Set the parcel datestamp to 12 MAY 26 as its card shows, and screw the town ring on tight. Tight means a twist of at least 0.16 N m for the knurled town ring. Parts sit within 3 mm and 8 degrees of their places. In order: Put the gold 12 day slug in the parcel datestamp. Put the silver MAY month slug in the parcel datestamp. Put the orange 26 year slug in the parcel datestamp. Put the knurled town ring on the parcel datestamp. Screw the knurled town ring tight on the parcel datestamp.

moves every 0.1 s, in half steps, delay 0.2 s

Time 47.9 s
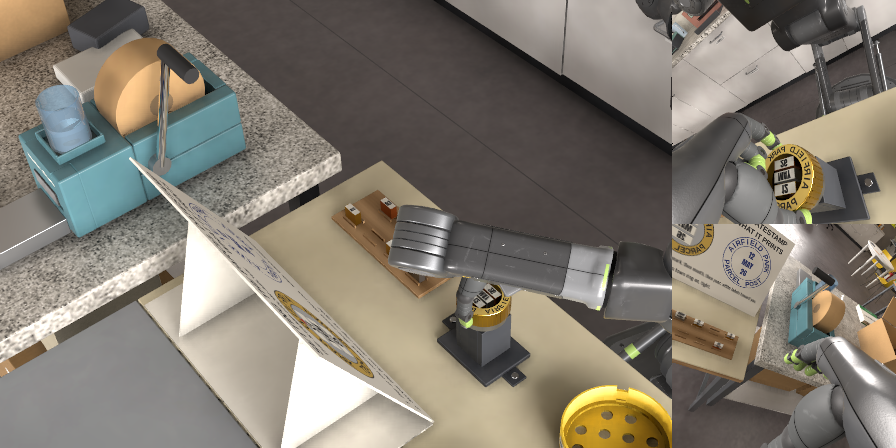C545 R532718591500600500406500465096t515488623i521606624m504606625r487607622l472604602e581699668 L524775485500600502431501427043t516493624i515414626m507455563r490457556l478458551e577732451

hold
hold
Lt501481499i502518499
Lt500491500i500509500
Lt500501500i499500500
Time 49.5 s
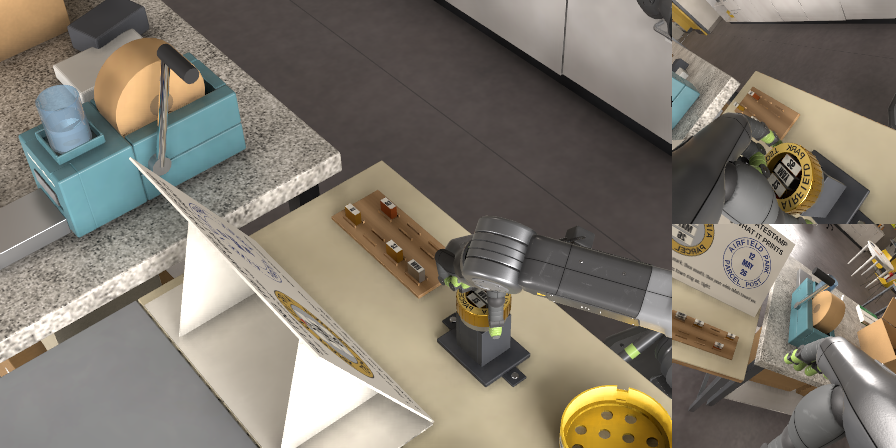C545 R532718591500600500406500465096t515488623i521606624m504606625r487607622l472604602e581700668 L523775484501600499540499408056t515502624i515406626m507456571r490460562l479461557e601726428

L502494501501416503500r500500502
L502498501501418503500r500500502e512432518
L502498501500420500500
L500498500500418500500e488466521
L500498500500416500500e474506511
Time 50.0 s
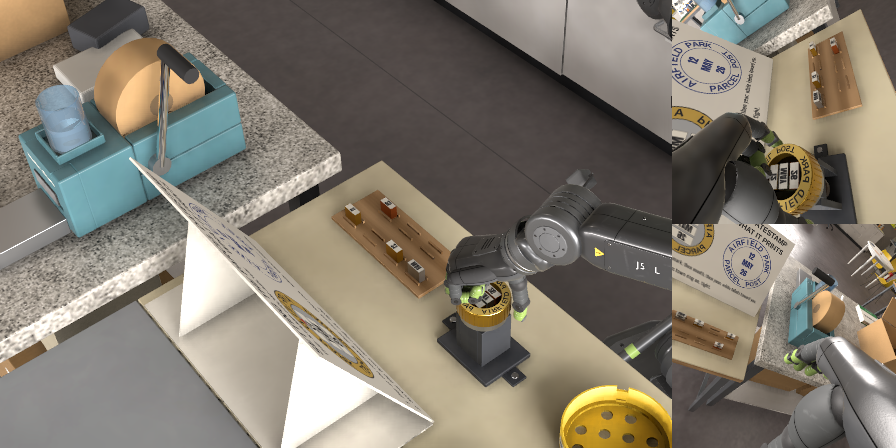C545 R532717591500600500406500465096t515488623i521606624m504606625r487607622l472604602e581699668 L524775485500600500592500461056t515502624i515406626m507456574r490460565l479461559e608710430

L500498500499408502500e459514518
L501498498499394502500
L500498500500384500500
L500496500500380500500e422472581
L502498501500378500500
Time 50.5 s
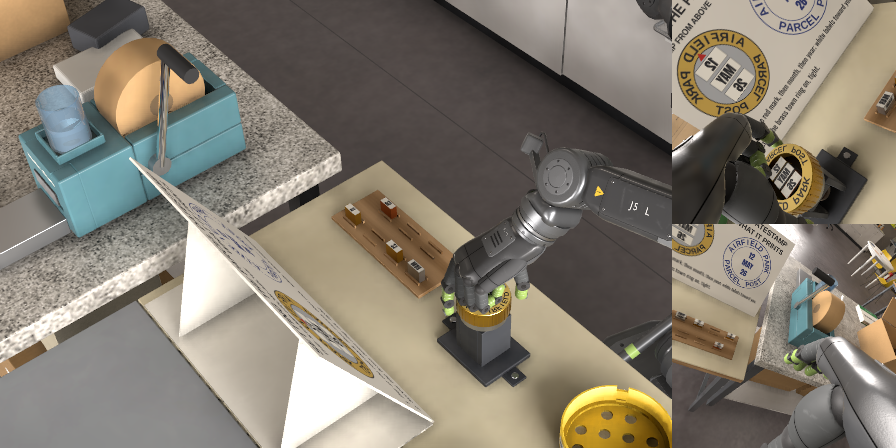C545 R532717591500600500406500465096t515488623i521606624m504606625r487607622l472604602e581700668 L524775485500600500593500538056t515502624i515406626m507456574r490460566l479461559e597709437

L503500499498378499500e427478596
L503500499499380497500
L503498499499378497500
L504500500501380498500e448522568
L502500501501380498500e458512570
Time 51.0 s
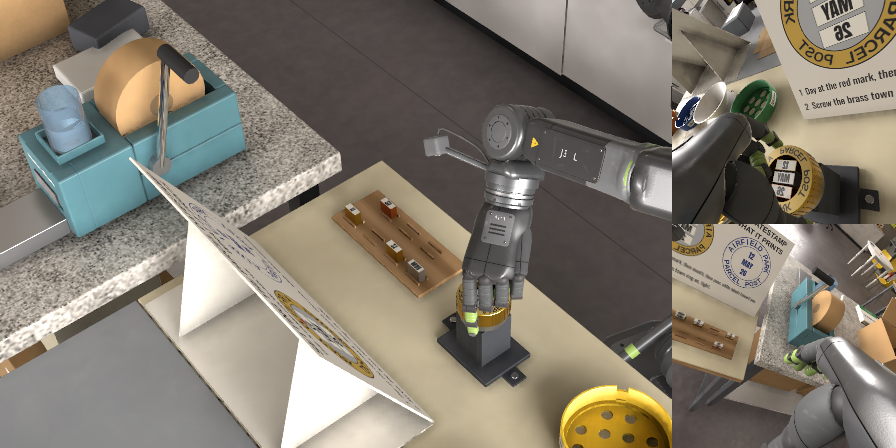C545 R532717591500600500406500465096t515488623i521606624m504606625r487607622l472604602e581699668 L523775485499600500526500597056t515502624i515406626m507456574r490460566l479461559e583705454

L502498501500404500500
L502496501500446500500
hold
hold
hold
